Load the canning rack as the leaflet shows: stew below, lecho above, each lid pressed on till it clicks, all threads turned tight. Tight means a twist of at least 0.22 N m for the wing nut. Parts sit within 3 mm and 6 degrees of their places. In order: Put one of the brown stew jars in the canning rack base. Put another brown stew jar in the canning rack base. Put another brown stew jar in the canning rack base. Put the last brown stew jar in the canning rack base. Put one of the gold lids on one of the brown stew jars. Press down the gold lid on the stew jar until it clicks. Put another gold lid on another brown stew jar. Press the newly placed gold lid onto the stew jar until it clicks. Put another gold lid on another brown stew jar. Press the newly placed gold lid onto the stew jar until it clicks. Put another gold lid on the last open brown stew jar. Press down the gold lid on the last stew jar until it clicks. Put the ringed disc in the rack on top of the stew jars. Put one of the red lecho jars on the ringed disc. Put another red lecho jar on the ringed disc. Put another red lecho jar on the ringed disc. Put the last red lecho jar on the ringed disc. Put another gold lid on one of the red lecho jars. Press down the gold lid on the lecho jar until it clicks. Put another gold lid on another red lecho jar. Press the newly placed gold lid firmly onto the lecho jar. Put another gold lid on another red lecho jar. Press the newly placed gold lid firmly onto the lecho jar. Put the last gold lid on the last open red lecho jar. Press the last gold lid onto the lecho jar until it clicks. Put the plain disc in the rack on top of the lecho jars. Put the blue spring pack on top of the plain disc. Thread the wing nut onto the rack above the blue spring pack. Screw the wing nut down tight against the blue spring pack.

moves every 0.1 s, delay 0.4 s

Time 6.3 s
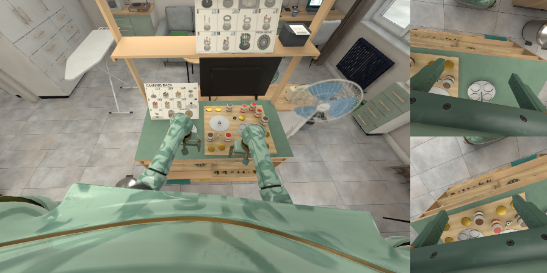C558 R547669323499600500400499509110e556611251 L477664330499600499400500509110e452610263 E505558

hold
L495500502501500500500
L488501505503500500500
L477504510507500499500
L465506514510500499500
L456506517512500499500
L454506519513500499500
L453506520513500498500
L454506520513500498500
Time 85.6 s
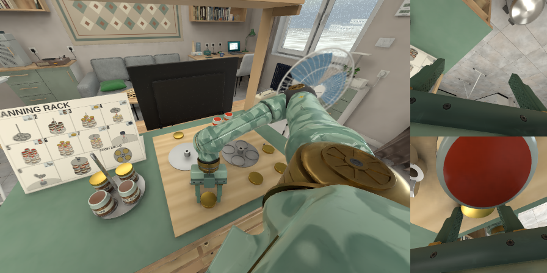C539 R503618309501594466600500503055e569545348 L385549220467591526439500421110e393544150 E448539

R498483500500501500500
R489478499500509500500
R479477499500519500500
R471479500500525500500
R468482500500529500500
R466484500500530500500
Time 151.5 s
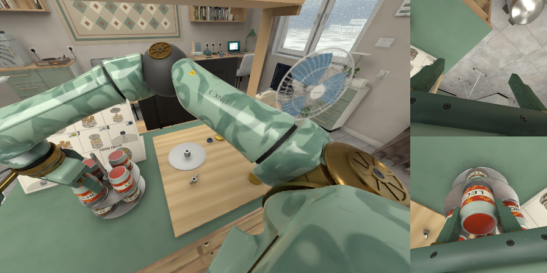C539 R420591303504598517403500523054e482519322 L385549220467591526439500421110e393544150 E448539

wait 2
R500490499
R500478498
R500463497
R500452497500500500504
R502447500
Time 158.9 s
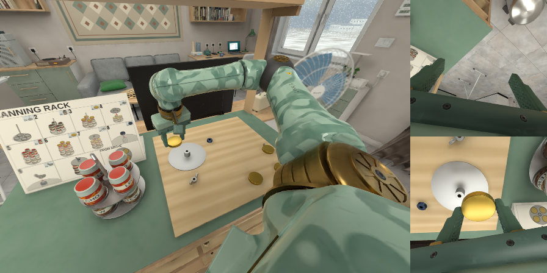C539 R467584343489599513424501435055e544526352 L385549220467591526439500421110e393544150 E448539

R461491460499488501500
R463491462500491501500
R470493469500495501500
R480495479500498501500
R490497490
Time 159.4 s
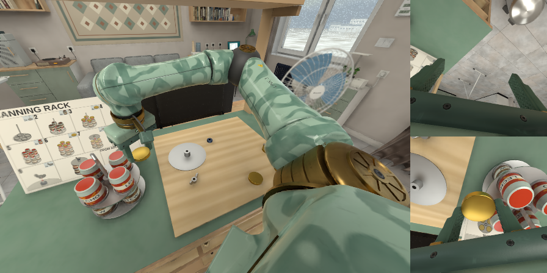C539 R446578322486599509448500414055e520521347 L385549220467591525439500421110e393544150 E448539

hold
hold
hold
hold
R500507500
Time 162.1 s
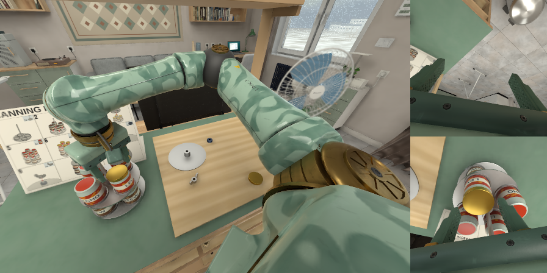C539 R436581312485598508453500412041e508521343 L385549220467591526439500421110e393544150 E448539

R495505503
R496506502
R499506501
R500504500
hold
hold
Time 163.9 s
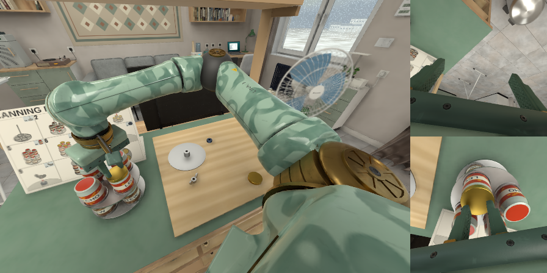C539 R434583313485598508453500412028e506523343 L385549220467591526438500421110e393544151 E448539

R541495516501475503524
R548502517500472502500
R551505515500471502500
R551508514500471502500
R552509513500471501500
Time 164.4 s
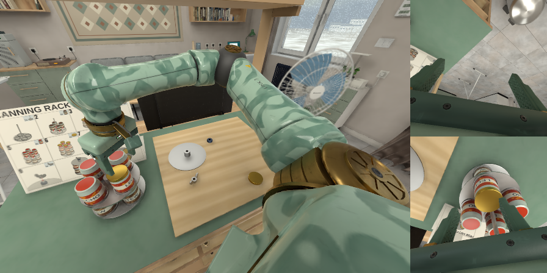C539 R446577318480598505475500403068e521523349 L385549220467591526438500421110e393544150 E448539

R552510512500472501500
R552510511500472501500
R552511511499473501500
R553511511499473500500
R553512510499473500500
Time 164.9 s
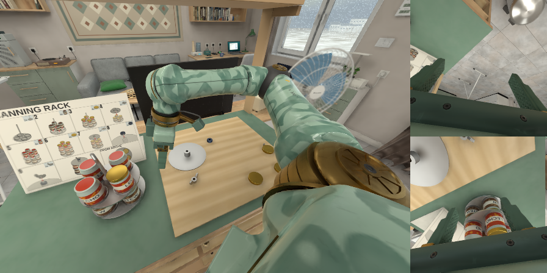C539 R472581325475597493528500404072e555535352 L385549220467591526438500421110e393544150 E448539

R552513509499474500500
R553513508498476501500
R553514507498477501500
R553516505498479500500e536506468
R552518504498481500500e532508467
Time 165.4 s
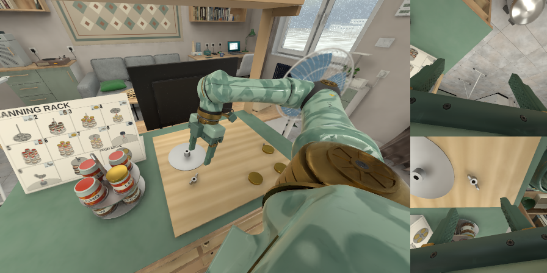C539 R500587331479596480570500429072e584541340 L385549220467591526438500421110e393544150 E448539

R552520502498484500500e530508465
R551521500498486500500e525506466
R550522498498487500500e521506467
R548523497499488499500e517507469
R537519498499491499500
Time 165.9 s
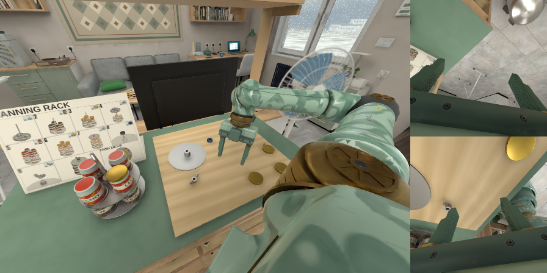C539 R530597333487595470592501461072e603544322 L385549220467591526438500421110e393544150 E448539

R525513498499494499500
R513506499500497499500
hold
hold
R500500500500500500500
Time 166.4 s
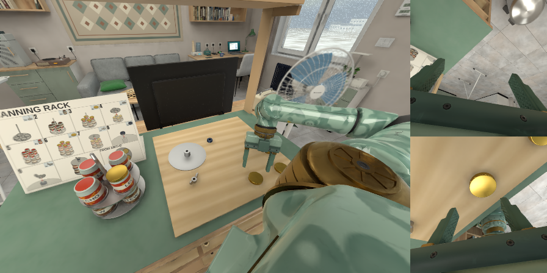C539 R549606333491594466597500476072e611547308 L385549220467591526438500421110e393544150 E448539

hold
R500501499
R500507499
R500514499
R500520498
R500522497e500509499
R500520497e499509500
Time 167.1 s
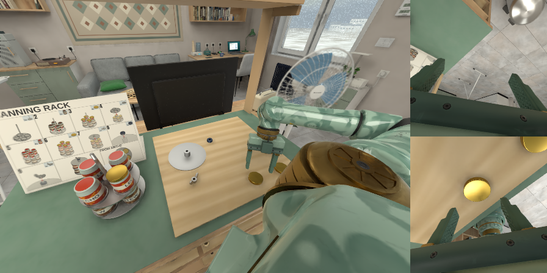C539 R550607332492594467597500477072e611547307 L385549220467591526439500421110e393544150 E448539

R499516497e500507499
R500509498
R500503499
hold
R500499499500500500470
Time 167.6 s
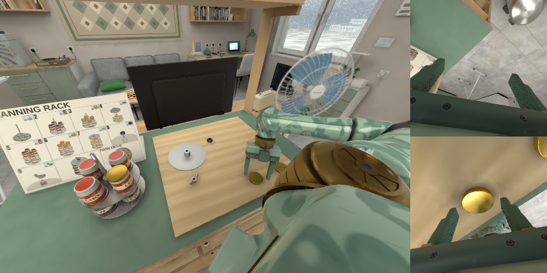C539 R549618331492594466597500477072e611551308 L385549220467591526439500421110e393544150 E448539

hold
hold
hold
hold
hold
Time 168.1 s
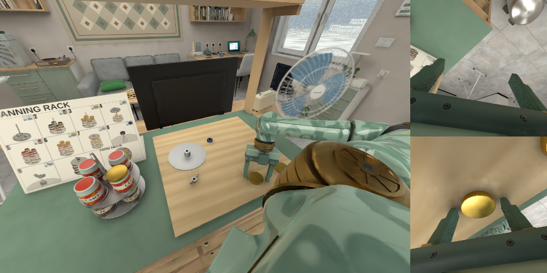C539 R549619331492594466597500477056e611551307 L385548220467591526439500421110e393543150 E448539

R500492500
R498483501
R487477501
R474474502
R463473503500500500500e482494532
R456474503e477496537
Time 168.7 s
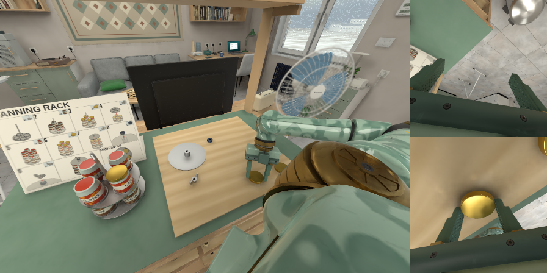C539 R549615331492594467597500477054e611550307 L385548220467591526439500421110e393543150 E448539

R452475503
R451477503500501501500
R451479502
R451480501
R450482499
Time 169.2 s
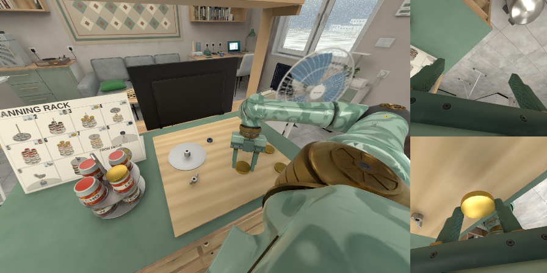C539 R529602332493594467597499477054e601546325 L385549220467591526439500421110e393544150 E448539

R449483498
R448484497
R448485496
R448486495500500501500e449488518
R448487495e449485513
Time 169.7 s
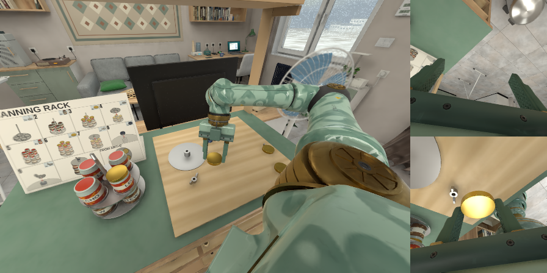C539 R502591333493594467597499477054e578541343 L385549220467591526439500421110e393544150 E448539

R448488496
R448488496
R448490497
R447490498
R447490499
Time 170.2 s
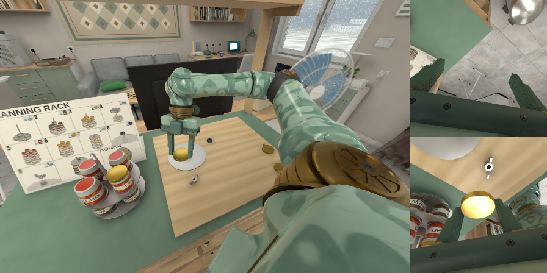C539 R473585330493594466597499477054e550536352 L384550220467591526439500421110e393544150 E448539

R448491499
R447491500
R450492501
R461493501
R474495501501500501500e474495488
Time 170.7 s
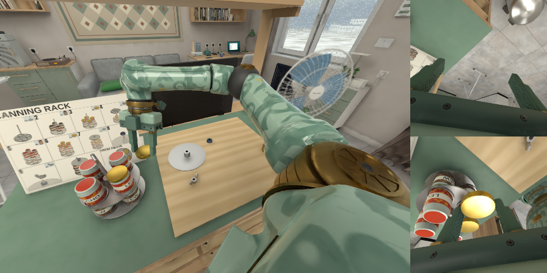C539 R445579328493594466597499477054e522532350 L384550220467591525439500421110e393544150 E448539

R487497501
hold
hold
hold
hold
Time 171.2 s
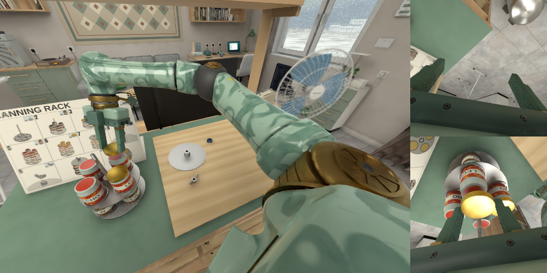C539 R427576328493594467597499477054e504529343 L385549220467591526439500421110e393544150 E448539

hold
R501500501
hold
hold
hold
R500506499
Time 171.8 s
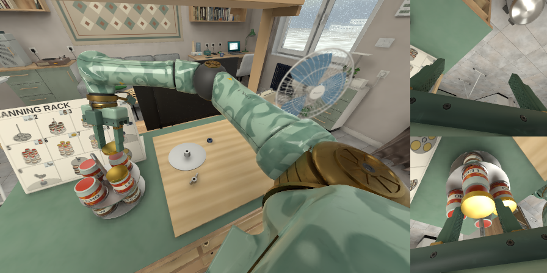C539 R427576328492594467597500477054e504529343 L385549220467591526439500421110e393544150 E448539

R499513498
R499516498
R500515499
R501513499
R501511500500500500511
R500506500
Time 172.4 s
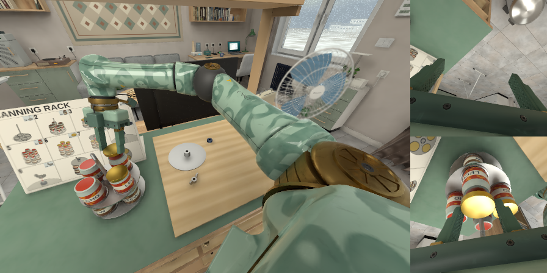C539 R427579328492594467597500477054e504532343 L385549220467591526439500421110e393544150 E448539

hold
hold
hold
R501495500
R501490500
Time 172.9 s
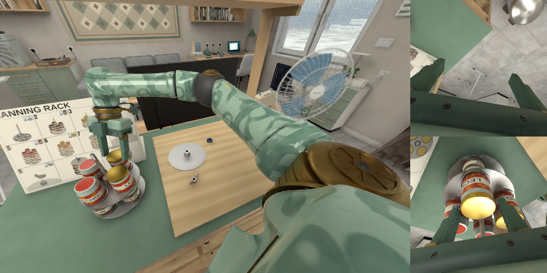C539 R427585328492594467597500477065e504535344 L385549220467591526439500421110e393544150 E448539

R500488500
R500489500
R501493499
R501497499
hold
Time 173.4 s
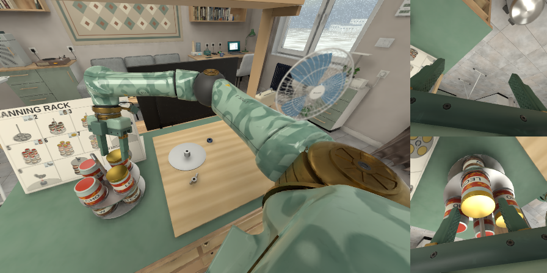C539 R427583328492594467597500477065e504533344 L385549220467591526439500421110e393544150 E448539

R500499500500500500463
hold
hold
hold
hold
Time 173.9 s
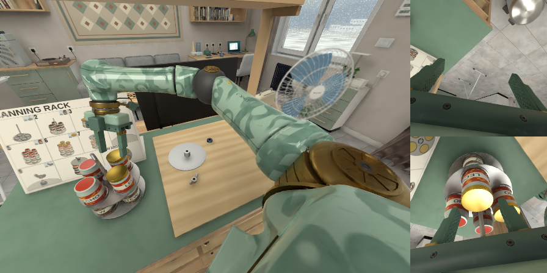C539 R427580328492594467597500477063e504532344 L385549220467591526439500421110e393544150 E448539

R500503498
R500506497
R500507497
R500505498
hold
hold
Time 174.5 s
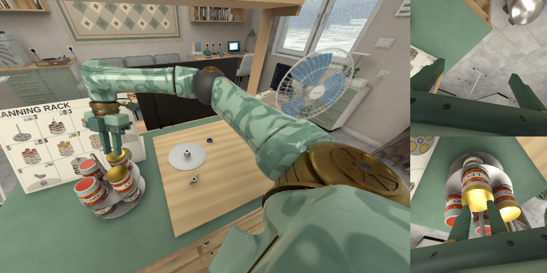C539 R427582327492594467597500477028e504533344 L385549220467591526439500421110e393544150 E448539

R500507499
R500509499
R500511499
R500513499
R500514499
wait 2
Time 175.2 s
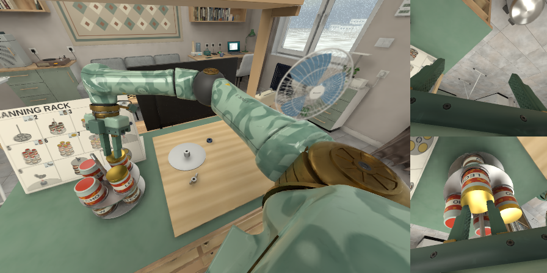C539 R426582327492594467597501477028e503534344 L384549220467591526439500421110e393544151 E448539

hold
R500515499
R500516499
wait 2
R500511499
R500505500
R501500501e500495500
R501496502500500500537
R501495502
R501497501
hold
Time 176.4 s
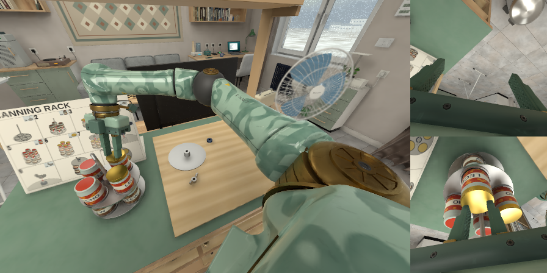C539 R427582327492594467597500477028e503533344 L385549220467591526438500421110e393544150 E448539

hold
R500503500
R501507500
R501509500
R500508500
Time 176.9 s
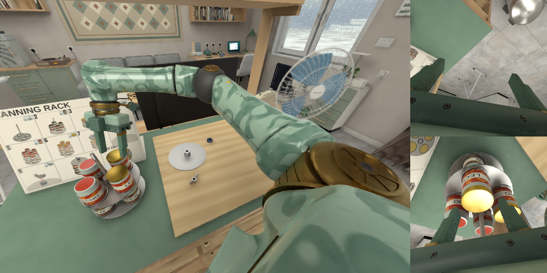C539 R427581328492594467597500477065e504532344 L385549220467591526439500421110e393544150 E448539

R500505499
hold
R501500500
R501499500500500500477
hold
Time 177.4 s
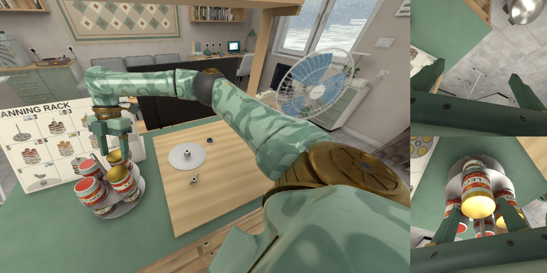C539 R427584327492594467597500477065e504534344 L385549220467591526439500421110e393544150 E448539

hold
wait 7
R500496499
R500494499
hold
R501498500
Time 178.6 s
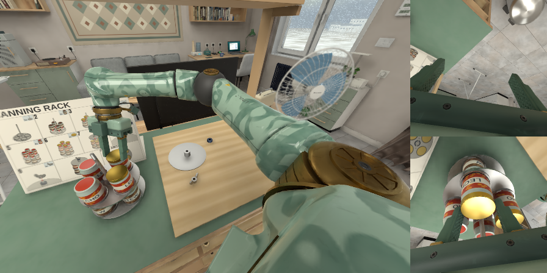C539 R427584327492594467597500477054e504534344 L385549220467591526439500421110e393544150 E448539

hold
hold
R501502499
R501504499500500500511
hold
R500500500
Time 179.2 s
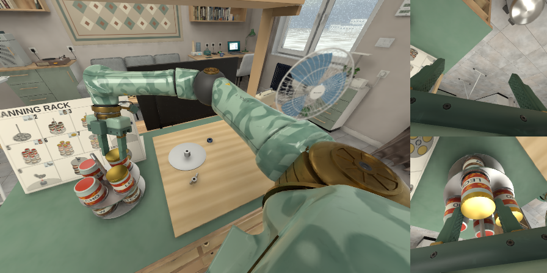C539 R427583327492594467597500477054e504533344 L385549220467591526439500421110e393544150 E448539

hold
hold
hold
R501493501
R504487503
R517486508501497500500
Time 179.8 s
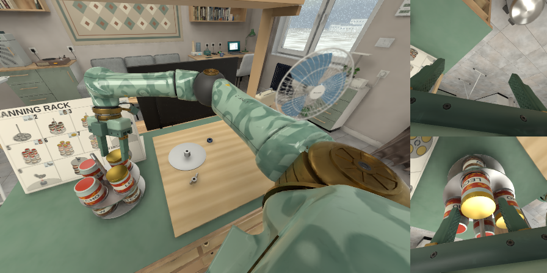C539 R427584327492594467597500477065e504534344 L385549220467591526439500421110e393544150 E448539

R533491512502494500507
R545496516503493500500
R551500518503491499500
R554502518503490499500
R555504518503490499500e547500509
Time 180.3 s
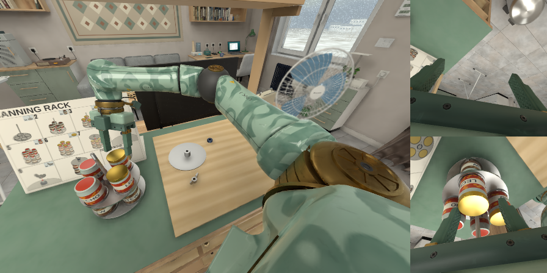C539 R434580331494594468598500481070e510532347 L385549220467591526438500421110e393544150 E448539

R555506518503490499500
R556507517504489499500
R555509516504488499500
R555510516503488499500
R554511515503487499500
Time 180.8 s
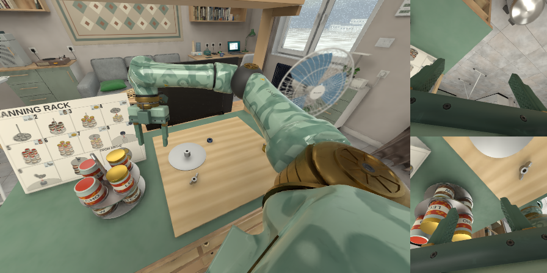C539 R462581341498596473600501498072e535533353 L385549220467591526438500421110e393544150 E448539

R554511515504487500500
R555512515504487500500
R555513514503486500500
R554514514503486500500
R554513513504487500500
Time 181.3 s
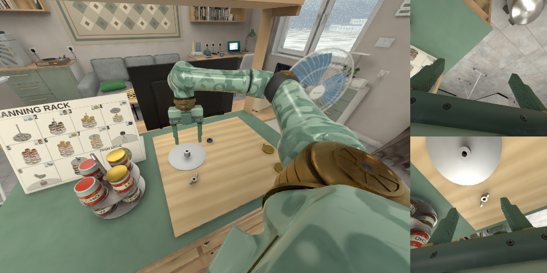C539 R490587349503598481598501520072e560538350 L385549220467591526438500421110e393544150 E448539

R554513513504488501500
R554513513503488501500
R553512514503489501500e537508470
R553512513504491501500e535510468
R553511513504492501500e531510467
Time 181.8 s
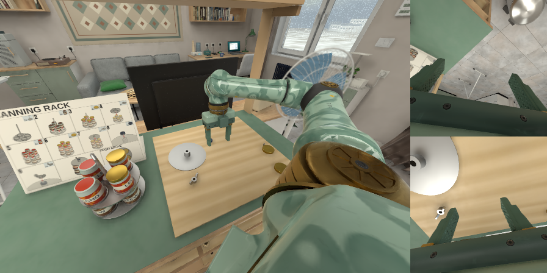C539 R519594357505599488590501543072e585542339 L385549220467591526438500421110e393544150 E448539

R553510513503493502500e527510467
R554511513503493502500e523512468
R552511514503492502500e520515468
R551512514503490501500e514516474
R551512514502489501500e510517478
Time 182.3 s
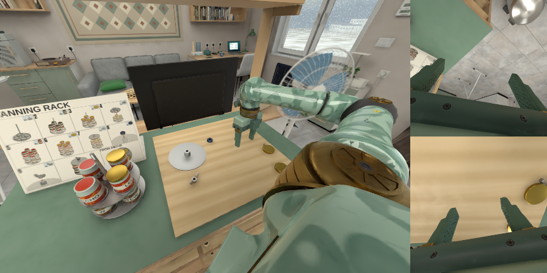C539 R547600364503600495582501558072e603546322 L385549220467591526439500421110e393544150 E448539

R540509511502491501500
R527507507501493500500
R513503504
R504500502
hold
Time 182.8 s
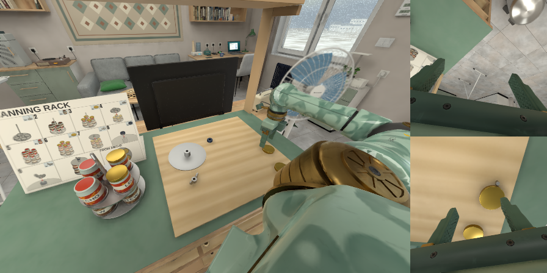C539 R573606371499600499571501571072e610554309 L385549220467591526438500421110e393544150 E448539

hold
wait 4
R499500500
hold
R500499500
hold
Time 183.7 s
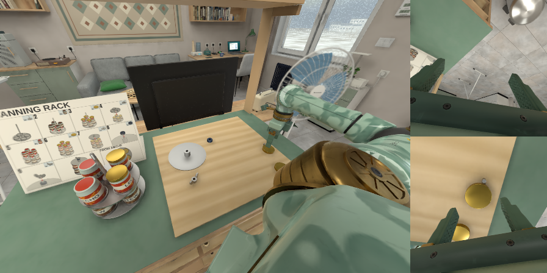C539 R577607373500600500569500573072e610555308 L385549220467591526439500421110e393544150 E448539

R500503500
R500510500
R500517501
R500521501e498511499
R500521500
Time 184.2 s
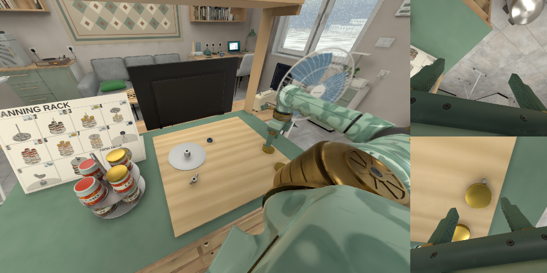C539 R576608373500600500569500573072e610555308 L385549220467591526439500421110e393544150 E448539

R500519500
R500513499
hold
hold
hold
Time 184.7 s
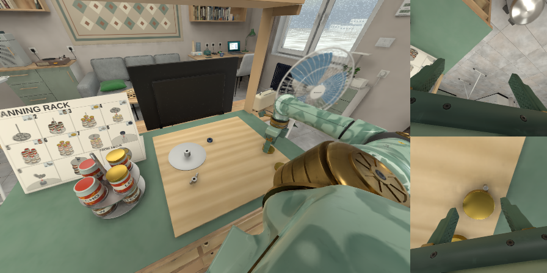C539 R576618373500600499569500573072e609559308 L385549220467591526438500421110e393543150 E448539

R500499500500500500470
hold
hold
hold
hold
